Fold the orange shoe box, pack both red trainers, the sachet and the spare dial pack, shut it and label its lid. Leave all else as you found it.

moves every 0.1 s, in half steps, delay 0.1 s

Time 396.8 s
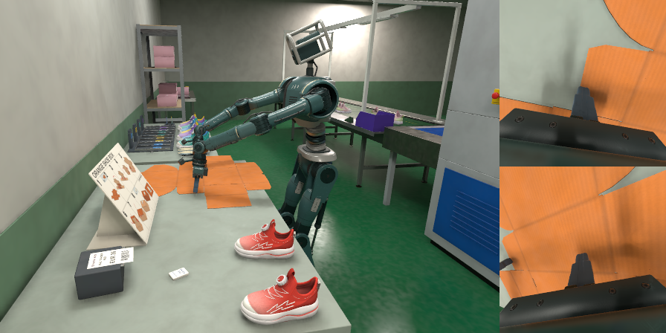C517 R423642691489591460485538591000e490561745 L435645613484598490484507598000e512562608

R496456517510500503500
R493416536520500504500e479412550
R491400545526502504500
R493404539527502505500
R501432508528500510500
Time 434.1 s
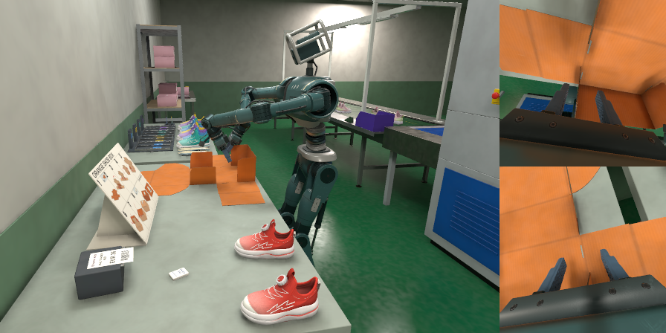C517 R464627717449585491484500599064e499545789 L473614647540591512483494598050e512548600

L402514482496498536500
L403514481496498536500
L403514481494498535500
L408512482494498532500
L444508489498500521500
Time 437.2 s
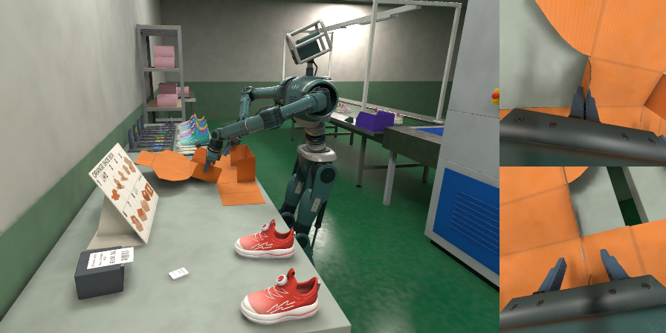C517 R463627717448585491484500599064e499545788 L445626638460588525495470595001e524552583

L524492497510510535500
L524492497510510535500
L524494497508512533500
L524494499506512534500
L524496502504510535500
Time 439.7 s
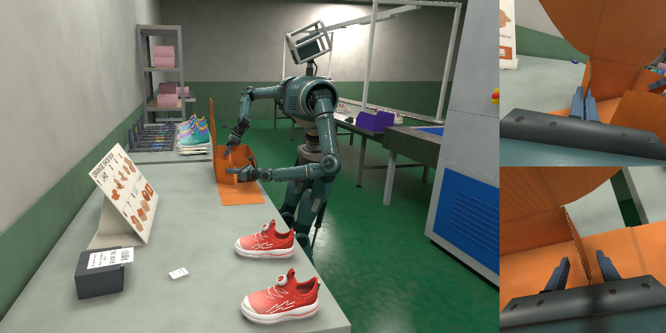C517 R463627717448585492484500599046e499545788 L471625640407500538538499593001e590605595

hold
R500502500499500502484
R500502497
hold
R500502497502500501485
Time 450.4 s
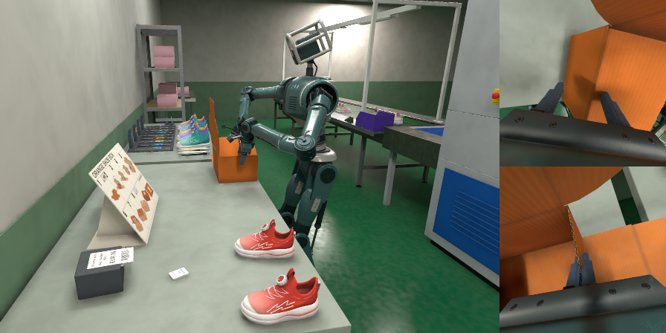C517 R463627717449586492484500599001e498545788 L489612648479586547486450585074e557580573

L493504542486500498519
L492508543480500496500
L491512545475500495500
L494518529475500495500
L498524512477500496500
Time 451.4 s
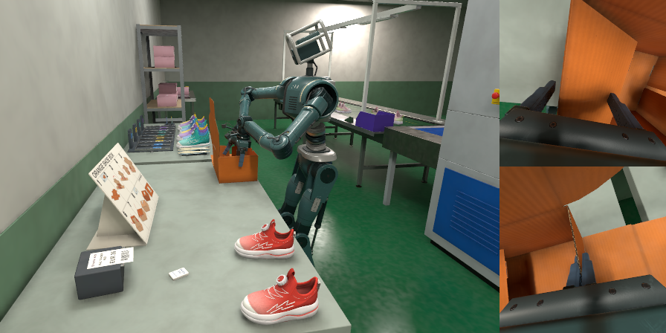C517 R463627717449586492484500599001e498545788 L487622661486599509484489598097e534584593

L501538493486502488491
L502530488492502491500
L503524487495500490480
L503516487498500493500
L502510488500500494483
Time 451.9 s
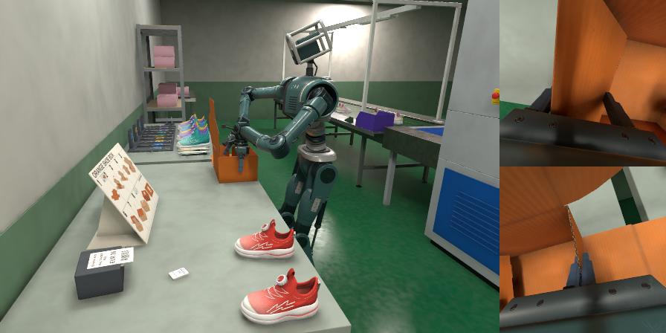C517 R463627717449586492484500599001e498545788 L487631659495600499484500599076e532585597

L503506484501500496500
L501506480501500496483
L501506480
L500506482501500498483
L501504483
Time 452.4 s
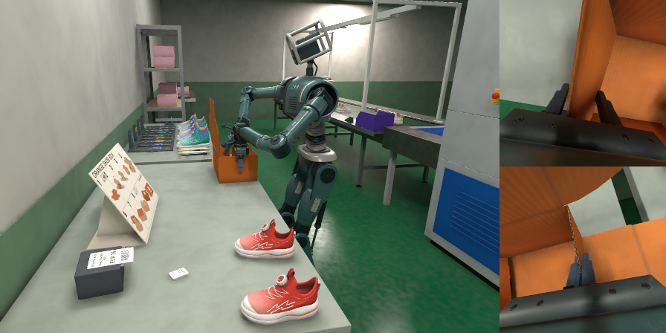C517 R463627717449586492484500599001e498545787 L488631655499600499484500599046e533585596

L503504481500500500482
L503504481
L504502483500500500471
L502502486500500503500
L500500487
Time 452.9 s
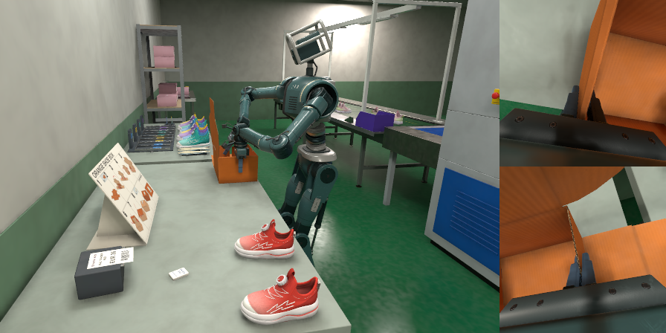C517 R463627716449586491483500599001e498545787 L488631652499600500484500599012e534584593

L501500493
L502500491499502502500
hold
hold
hold
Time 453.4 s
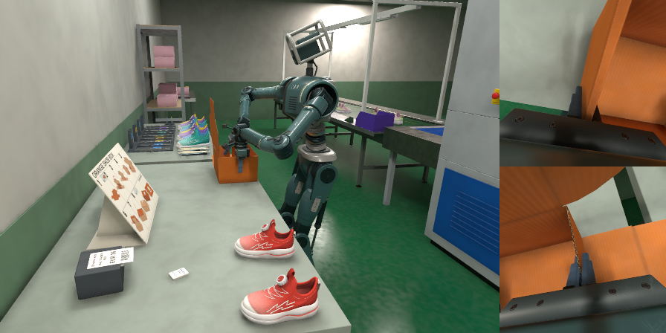C517 R464627716449586491482500598001e498545788 L488632650498600500483500599006e536584591

L501504496497502503508
L501510496
L501516496
L501524496
L501530496
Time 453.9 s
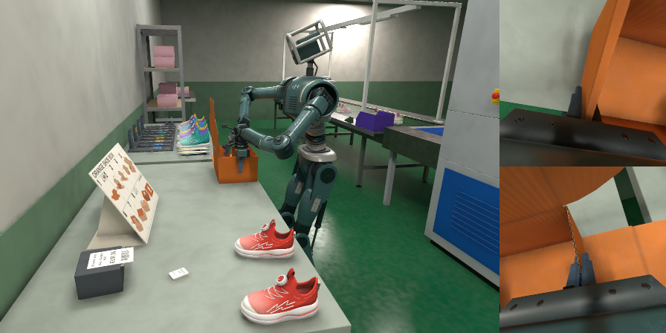C517 R464627716449586491482500598001e498545787 L488632650497600500483500599007e536584591

L502534494500502500508
L502534494
hold
hold
L501530496
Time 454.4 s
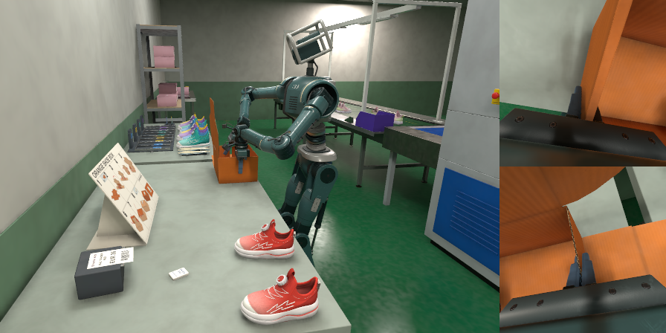C517 R464627716449586490482500598001e498545787 L488633650497600500483499599007e536584591

hold
hold
hold
hold
R495502506500504503539 L501514498500500500490
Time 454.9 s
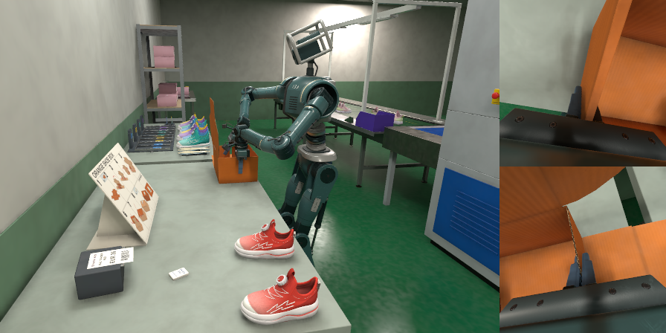C517 R464627716449586490482500598001e498545787 L488633650497600500483499599007e536584591

R499494507 L500502500
R520466514 L499500502
R541436517500502503490 L499498502
R547430532500500500500e532462546
R537440549501500496500e546460557 Le499498502
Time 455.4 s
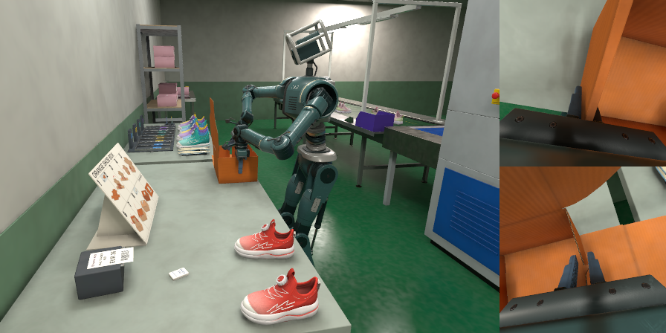C517 R470618719448585491483500599015e501542792 L488632651497600500483499599006e536584591

R516462571502500491500e564470567 Le501500498
R499482588502500488500e577480570
R491492594503500487500
R489492596503500487500
R488492595503500487500
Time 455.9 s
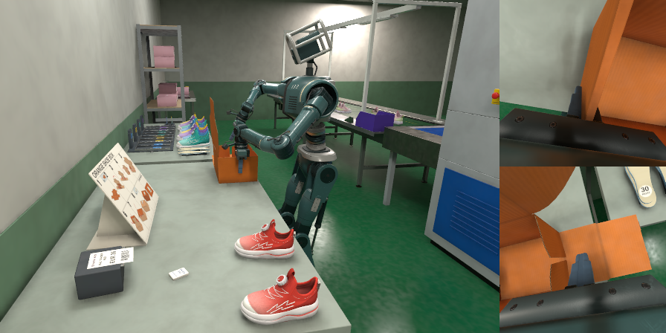C517 R472610741457590493483500599000e519535809 L488632651497600500483499599006e536584591

R488496595503500487500
R486520591503500487500
R484546586506500487500
R484558584507500485500
R483558585509502484500
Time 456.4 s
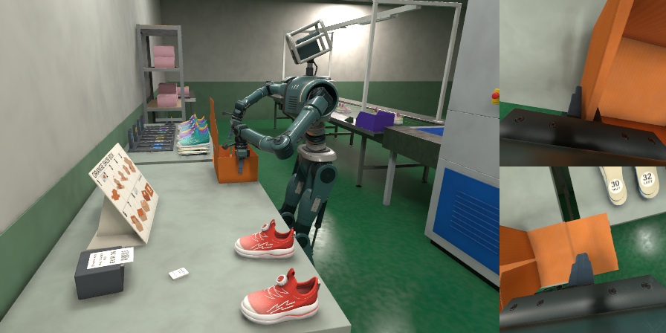C517 R468616766469595496483498599000e535537818 L488632651497600500483499599006e536584591

R483556585507502485500
R483556582507500485500
R484556584507500485500
R485552576508500488500
R491532548506500492500
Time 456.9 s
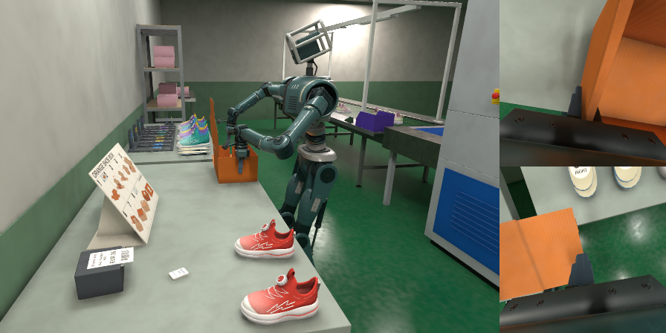C517 R463631790483598503484494598000e532539817 L488632651497600500483499599006e536584591

hold
hold
hold
hold
R508542494
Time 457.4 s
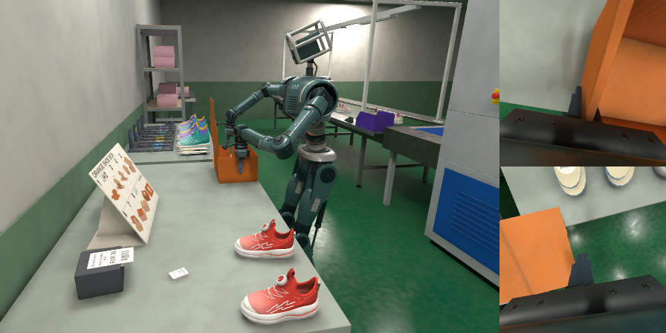C517 R463634793485599505483492598000e530540816 L488632651497600500483499599006e536584591

R515578489497500500500
R513574490
R505548494500500500500
R502524488
R503504481
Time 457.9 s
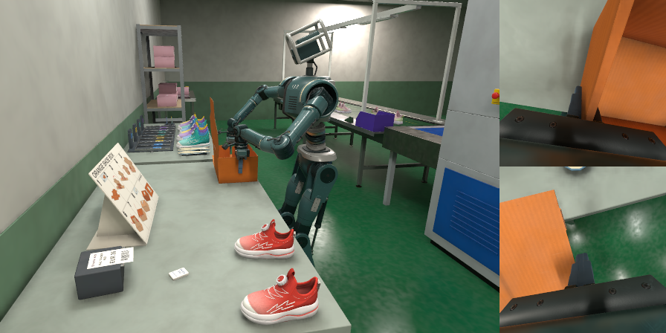C517 R465648791485599504483493598000e525544813 L488632651497600500483499599006e536584591

R503482487
R502462491497500500500
R501454490486500498500
R502450486473500495500
R503446481465498494500
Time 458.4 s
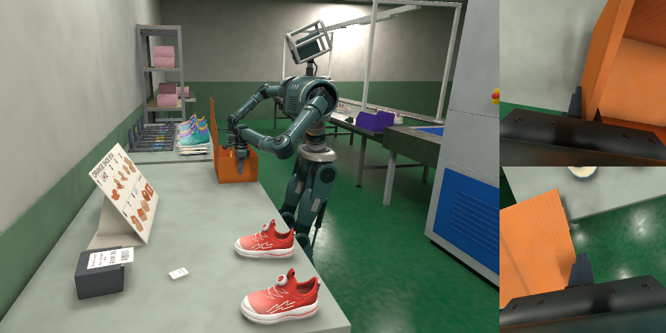C517 R466641789486599498483500599000e528542815 L488632650497600500483500599006e536584591

R504442477464498493500
R505444473464500493500 L500500503
R506448465463500495500
R508456460463500495500
R510466454464500493500
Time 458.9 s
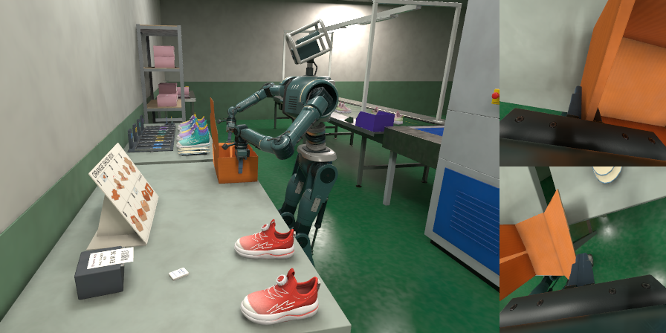C517 R467626781492593465484534593000e535540818 L488632650497600500483500599006e536584591

R509476442465500494500
R511488431468500494500
R514514422474500494500
R515542421480500496500
R511568438488500498500
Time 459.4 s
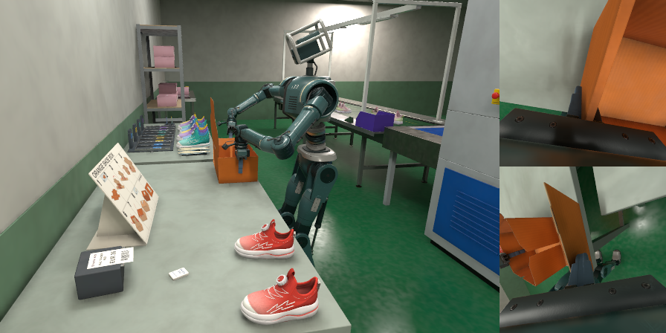C517 R470624763497580440487559579000e534541818 L488632650497600500483499599006e536584591

R507584464
R502588486
R501580496e465530476
R501548496e479518485
R501508493
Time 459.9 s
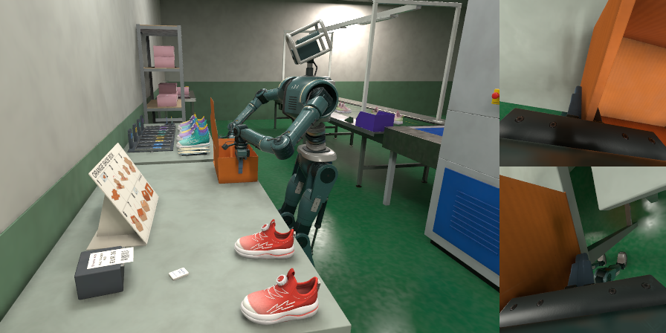C517 R472645756497578437487562577000e524550812 L488632650498600500483500599006e536584591

R502470491
R503444487
R514432480
R523432473500498500514
R521434463500498500500
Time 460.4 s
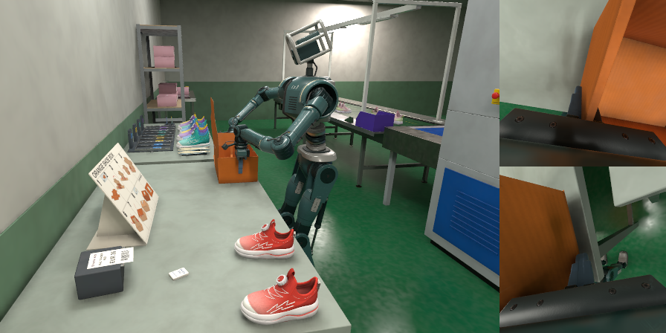C517 R473634753497578438487561578000e527546814 L488632650498600500484500599006e536584591

R516436453503500500528
R515440442
R516448435506498500525
R518458429507498501500
R518468426509500502521e468482486
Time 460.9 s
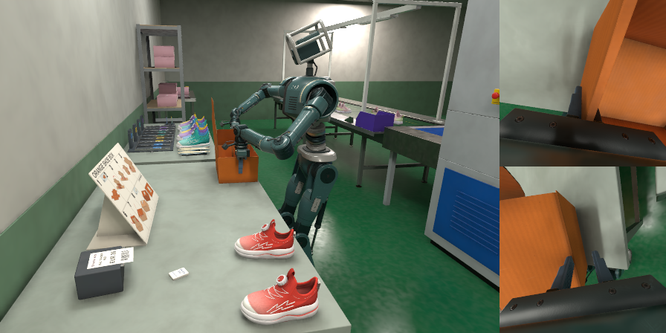C517 R476618739496580440486559580040e530541816 L488632650498600500485500599006e536584591

R515478429510500501500
R512484434510500501519
R511490441512500502500
R510494451513500503519
R508500457513500503500
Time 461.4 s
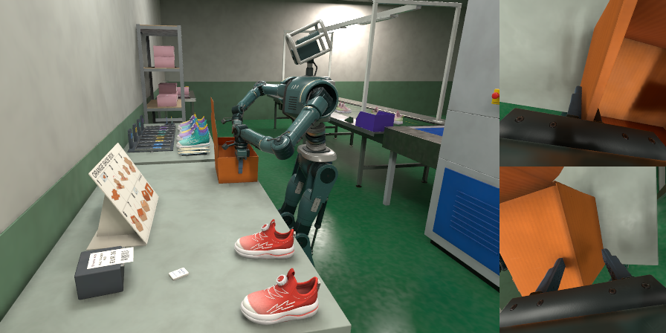C517 R480613721495586449486550585074e520537810 L488633650498600500484499599006e536584591

R507504461513500503518
R507508458519500503500
R508512457523500504500
R505518470525500505500e447482439
R502524488525500505500e459486449
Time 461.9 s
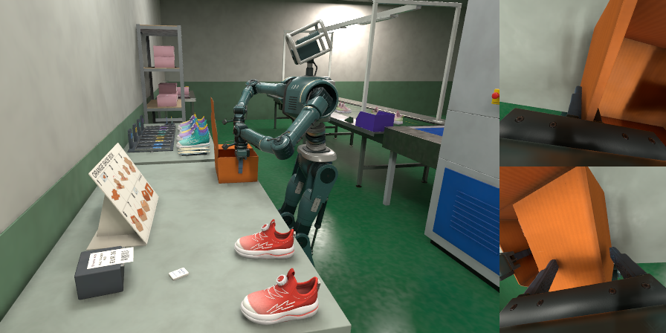C517 R482615710492593464484535592097e506534798 L488632651497600500484499599006e536584591

R501526496523500504500
R500530497523500504500
R500538497524500502500
R501544498526500501500
R500542503523500498500
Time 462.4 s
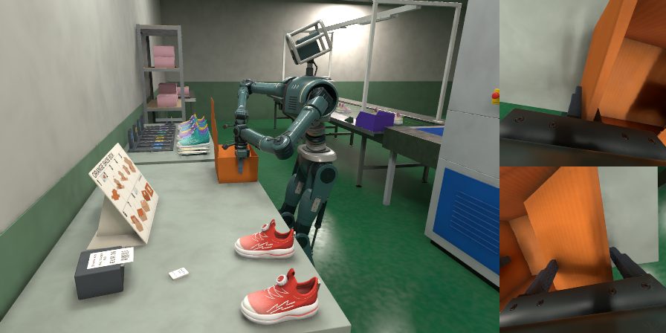C517 R482624709489598486483512598097e496533784 L488632651497600500484499599006e536584591

R498538509518500494491
R498530512512500492500
R498522512506500492480
R497514513502500494500
R497510513501498496484
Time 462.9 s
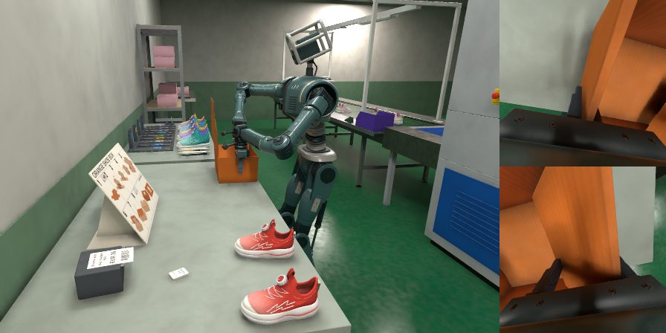C517 R482632711495600498483501599076e492537775 L488632651497600500484499599006e536584591

R498506514501500496500
R497502516501500496483
R497502516
R497500516500500500483
R497500516e504494508
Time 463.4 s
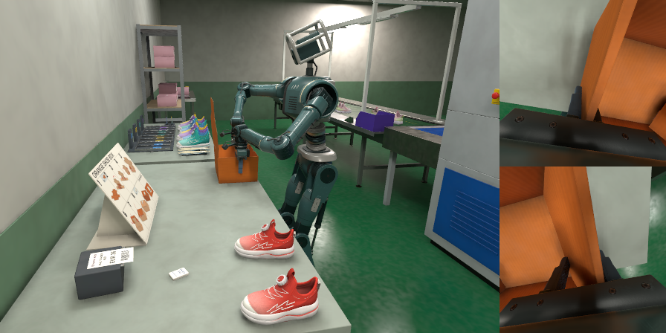C517 R481633715498600499483501599046e493538778 L488632651498600500483499599006e536584591

R498500514500500500482
R497500513
R498498512500500500471
R498498512
R498498512500500503500
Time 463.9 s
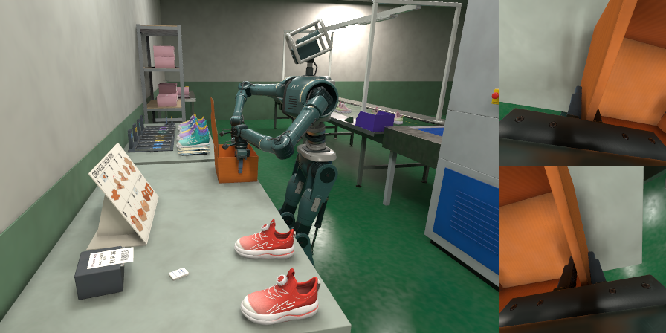C517 R481633718499600498483501599019e494536780 L488632651497600501483499599006e536584591

R497500510
R498500506
R499500504500500503500
R499500504
hold
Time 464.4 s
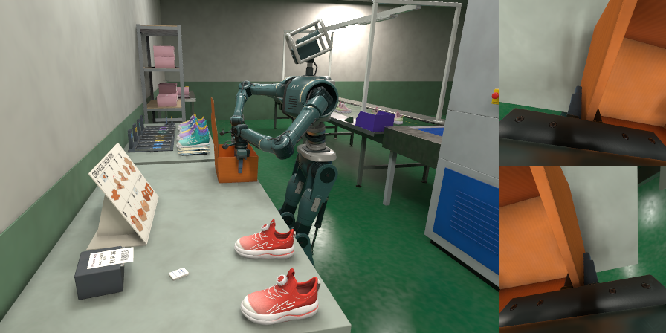C517 R481633720497600500483500599006e495536782 L488632651497600500484499599006e536584591

hold
R497506503499500502508
R497512503
R497518503
R500522503e502518504
R500528503e503528505
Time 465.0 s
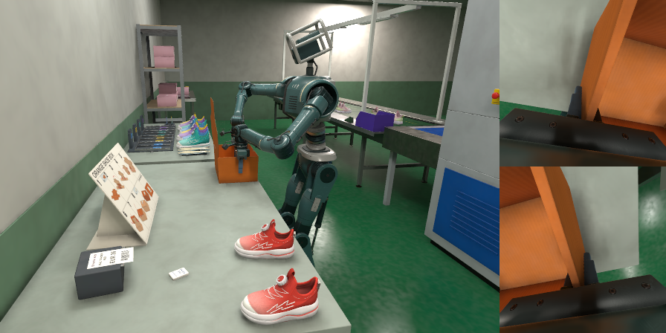C517 R480633720497600499483500599007e495537782 L488632651498600500483499599006e536584592

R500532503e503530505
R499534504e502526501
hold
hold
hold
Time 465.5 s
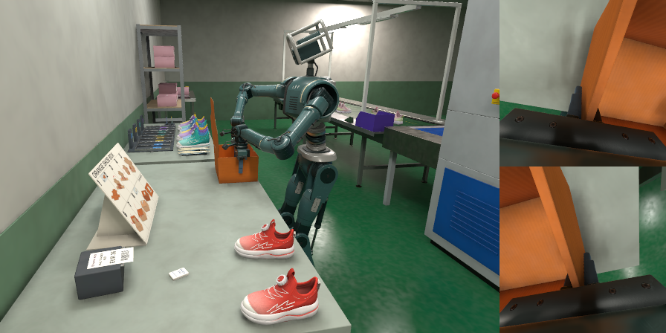C517 R480634720497600499483500599007e495539783 L489633651498600500483499599006e536584592

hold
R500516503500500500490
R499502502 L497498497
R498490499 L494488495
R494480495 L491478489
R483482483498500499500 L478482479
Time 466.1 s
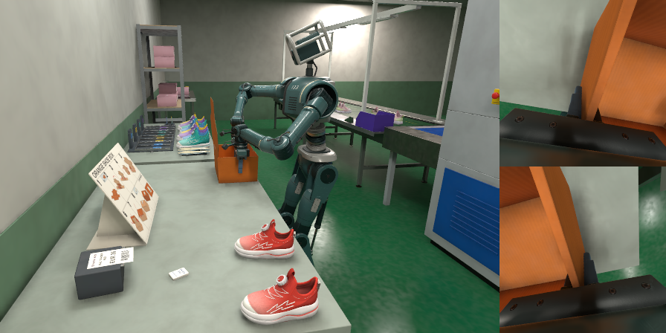C517 R480633719496600499483500599006e495539783 L488632651498600500483499599006e536584591

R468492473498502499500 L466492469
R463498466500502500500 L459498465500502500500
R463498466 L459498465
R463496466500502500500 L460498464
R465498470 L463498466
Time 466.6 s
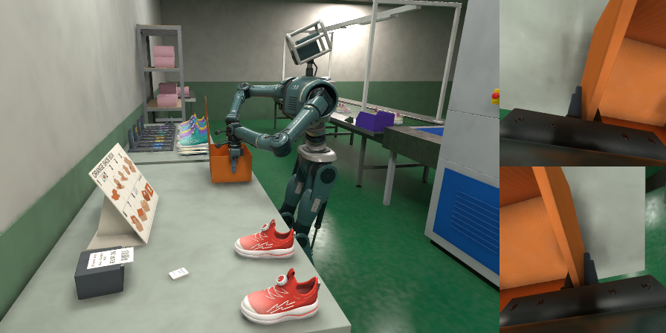C517 R472630712497600499484500599006e492539776 L479629643498600500485500599006e533581590

R477500481 L477498478
hold
hold
hold
L500500497500500500500
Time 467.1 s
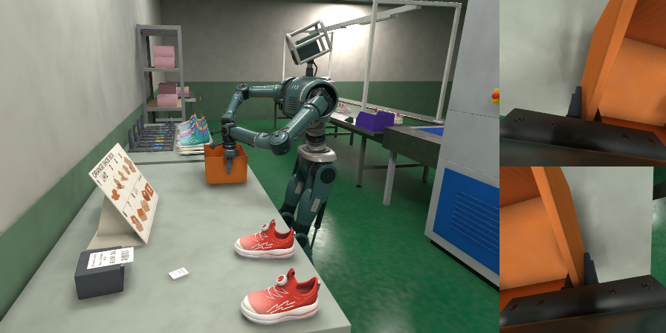C517 R467630708497600499485500599006e490540771 L474629639498600500485500599006e532579589

B500502500
B501505500
B503509501
B504513501
B505516501
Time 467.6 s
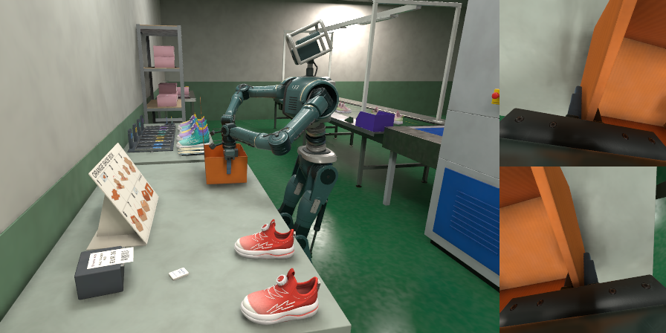C517 R467630706497600499485501599006e490540769 L474629637498600500485500599006e532579587

B506520501
B506523501
B507525501
B508527501
R500500503 L500500500 B509531502
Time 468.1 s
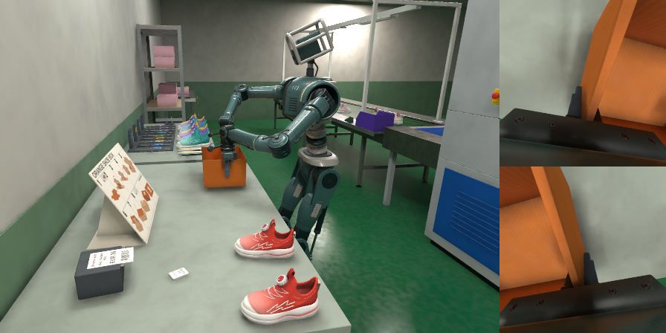C517 R466630693497600499484500599006e488540757 L473629625498600500485500599006e531579575

B509533502
B510535502
B510535502
B511536502
B511537502
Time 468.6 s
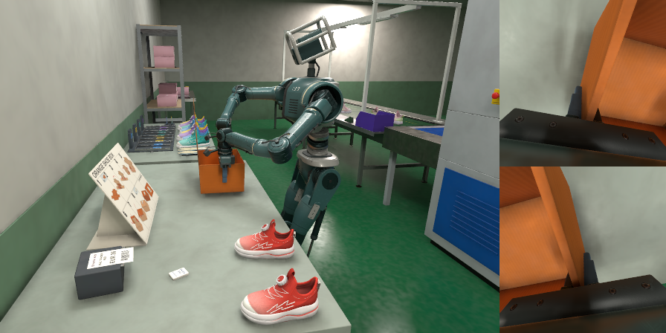C517 R464630674497600499484500599006e486540738 L471629605498600500484500599006e530579556

B511539502
B511539502
B511538502
B511537502
B511536502
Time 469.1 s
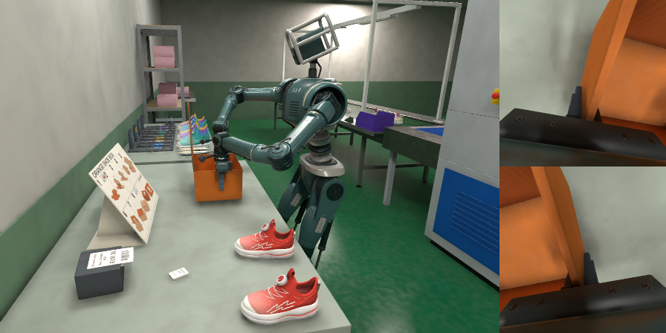C517 R461630651497600499483500599006e483540715 L469629582498600500483500599006e528579534

B510535502
B509533501
B509531501
B509529502
B508526502
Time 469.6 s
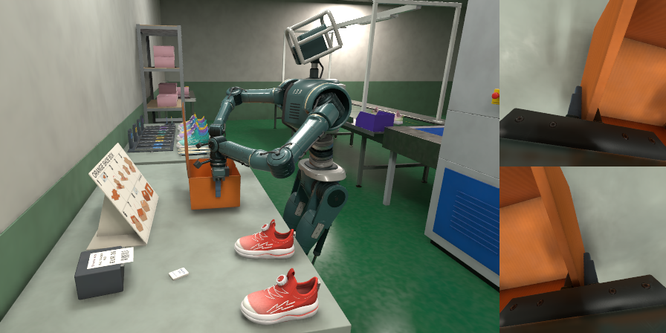C517 R459630631497600499482500598006e480540695 L468629562498600500483500598006e527579514

B507524501
B505520501
B504517501
B504514501
B503510500
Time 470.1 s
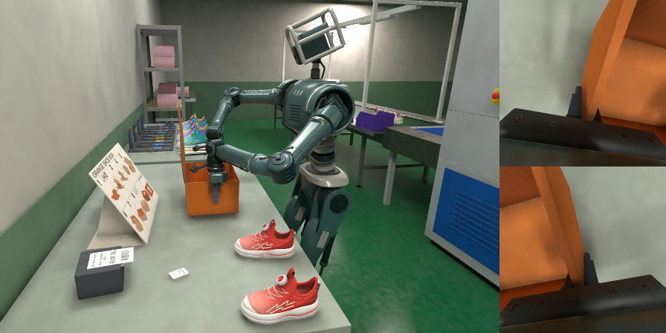C517 R458630617497600499482500598006e479540682 L467629549498600500482499598006e526579501

B502506500
B501503500
hold
hold
R500514500 L500514500
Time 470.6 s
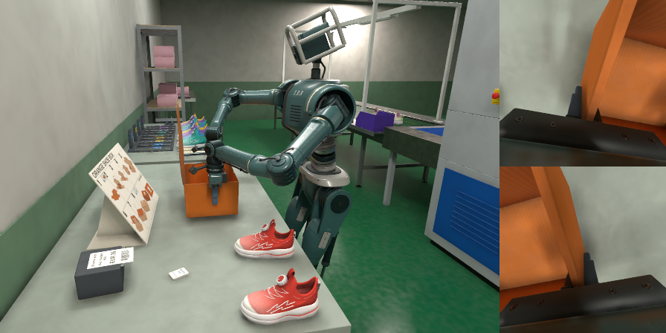C517 R457630614497600499482500598006e478540678 L466629545498600500482500598006e526579498

R500524500500500500524 L500524500500500500524
R500518500 L500518500
L502506501
hold
hold
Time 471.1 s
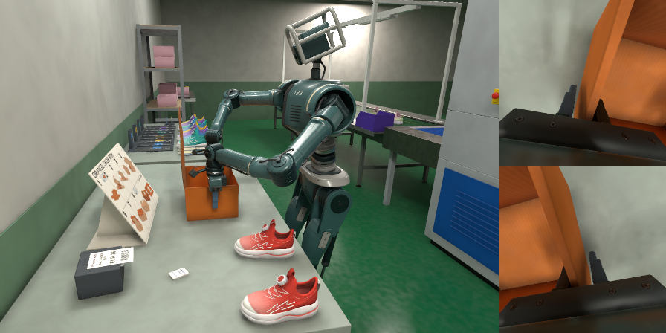C517 R457633614497600499482500598029e478542678 L466632545498600500482500598029e526580498

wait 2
R500500500 L500500500
R500498500 L500496500
R500496500
L500498500
hold
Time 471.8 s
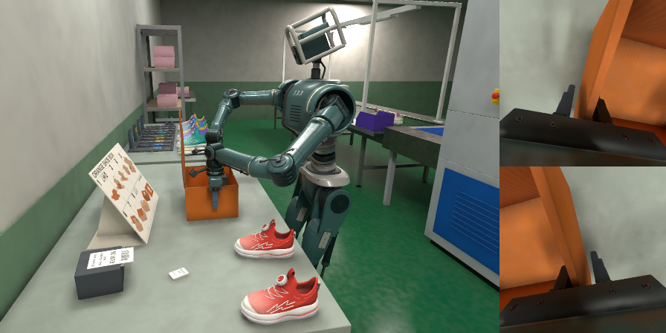C517 R457633614497600499482500598030e478542678 L466632545498600500482500598030e526580498

hold
R500452500 L500452500
R500406500 L500406500
R500386500 L499384502
R502392507499500502500 L505394494500500500540e478440479
R503408537489502509500 L530434455496506499540e511430444
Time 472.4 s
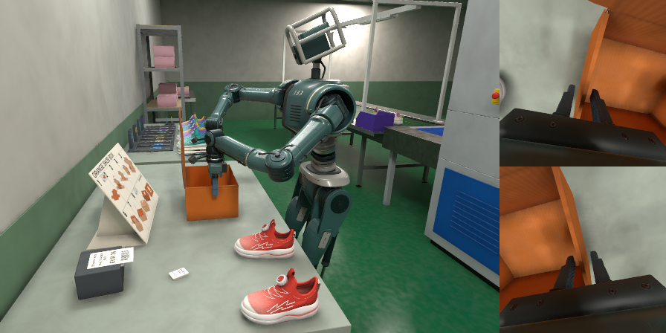C517 R457617614497600499482500598030e479533682 L466615546497600500482499598030e524574496

R506428570480504517500 L561476416493512496540e555450423
R507436585475506521500 L577492400493514496540
R506436586473506522500 L577494397490514497540
R506436586473504522500 L575496396490514497534
R506436586473504522500 L575496396490514497500
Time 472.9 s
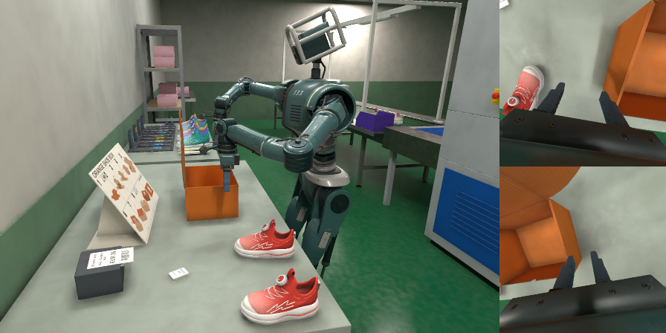C517 R458595632481596481485516598030e498528710 L481606525498600494492506599070e538561478

R504436588475506523500 L575494396490514497500
R506434586476506522500 L574494397490514497500
R507434587475506521500 L575494396490514497500
R505438583476506519500 L569494404491512498500
R503464552484504513500e575536511 L542496441494508498500
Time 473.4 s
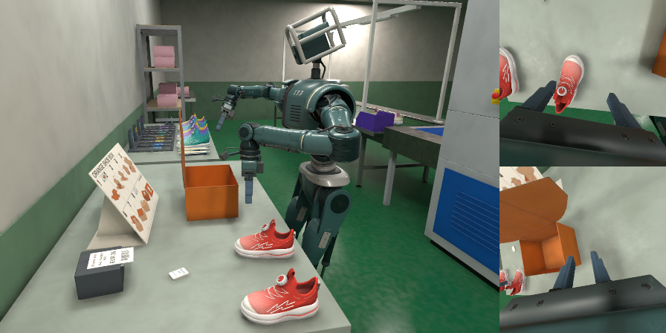C517 R460577655460583460484536592030e534538731 L502604496499599485505515599095e567549466

R499490517 L514498480
hold
R498502499
hold
hold
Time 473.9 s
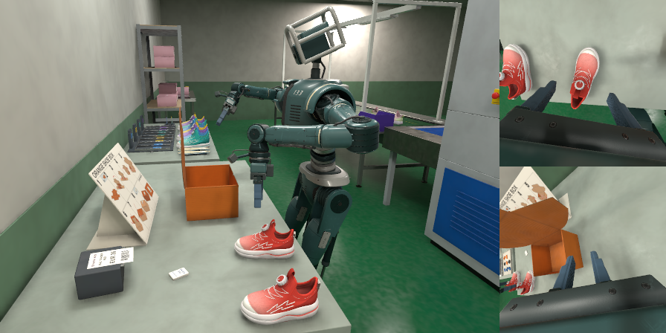C517 R460572662455577456483542589030e544542732 L507604488499598482509518598095e575544465

hold
hold
hold
L525534492502500501500
L548568483
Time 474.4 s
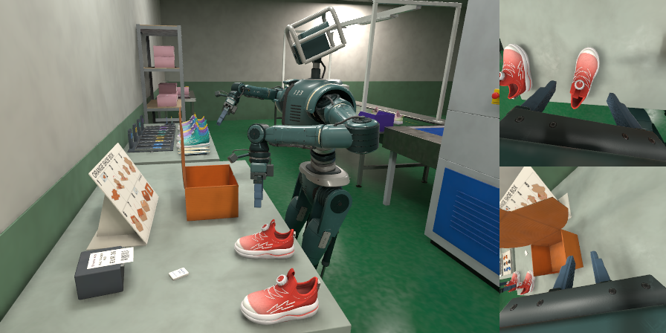C517 R460572662455577456483541589030e544542732 L508605488499598482509518598095e575544465

L554576480502502501500
L547574482
L529566485
L513560488
L503558490
